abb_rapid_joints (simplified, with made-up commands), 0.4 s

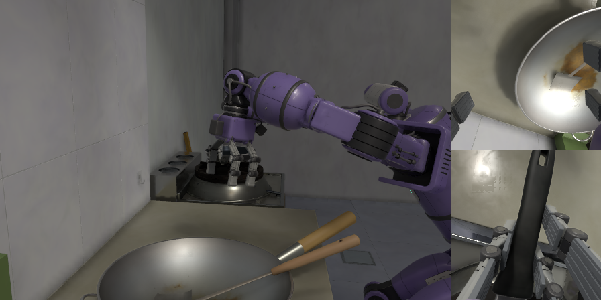R joints 124 58 -71 56 -55 88 -75, 747 -93 188, -9 56 -83, 98 20 3, 28. L joints 133 100 -78 91 95 -102 70, 601 450 255, 12 14 -98, -76 64 0, 128. Torso joints 275. Camera 336 1398 532, 26 -94 -20, -96 -27 1
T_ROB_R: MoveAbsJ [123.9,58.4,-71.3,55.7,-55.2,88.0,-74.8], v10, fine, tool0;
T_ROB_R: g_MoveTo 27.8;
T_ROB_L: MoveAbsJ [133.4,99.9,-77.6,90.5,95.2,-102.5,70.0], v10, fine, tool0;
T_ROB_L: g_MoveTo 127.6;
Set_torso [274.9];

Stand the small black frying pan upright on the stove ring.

T_ROB_R: MoveAbsJ [121.7,58.2,-71.2,50.4,-56.5,92.3,-83.9], v150, fine, tool0;
T_ROB_R: g_MoveTo 0.0;
T_ROB_L: MoveAbsJ [133.2,100.0,-78.3,90.7,95.3,-101.8,70.1], v20, fine, tool0;
Set_torso [278.9];
